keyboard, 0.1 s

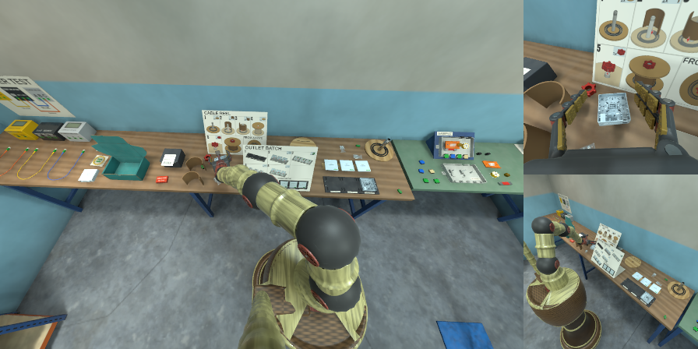R -268 908 657, -29 53 80, 94 0 34, 98. Base. Camera 1878, 0 87 50, 100 0 0

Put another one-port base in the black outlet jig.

> a1 f6
